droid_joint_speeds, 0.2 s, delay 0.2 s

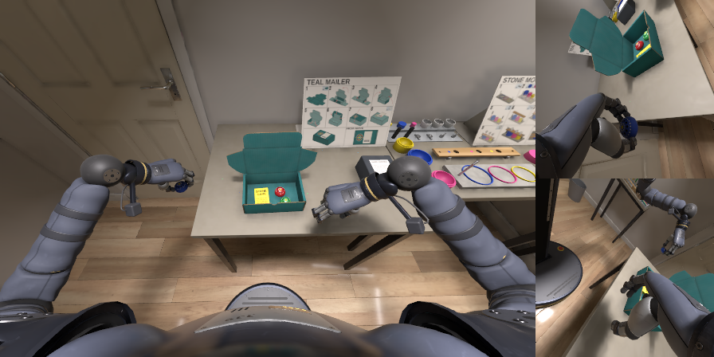R joints 14 51 -17 130 85 -85 -50, 348 -186 122, 11 1 -99, -11 99 -1, 54, tips 15 12 124, 24 81 125, 6 81 126, -10 40 66, -22 39 60. L joints 5 48 0 121 62 -75 -39, 465 295 114, 27 15 -95, -51 86 -1, 35, tips 16 -21 124, 24 -73 125, 6 -70 125, -10 -43 56, -22 -42 51. Torso joints 701. Base. Head 0 53. Camera 119 2 605, 61 0 -79, 0 -100 0

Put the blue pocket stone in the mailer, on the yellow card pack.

[0.02, -0.01, -0.01, -0.05, 0.00, -0.01, -0.02, 0.44, 0.000, 0.000, 0.000, 0.000, 0.000, 0.000, 0.000, 0.000, 0.000, 0.000, 0.000, 0.000, 0.000, 0.000, 0.000, 0.05, -0.01, -0.04, -0.04, -0.01, -0.01, 0.00, 0.79, 0.000, 0.000, 0.000, 0.000, 0.000, 0.000, 0.000, 0.000, 0.000, 0.000, 0.000, 0.000, 0.000, 0.000, 0.000, 0.000, 0.002, 0.000, 0.00, 0.00, 0.00]
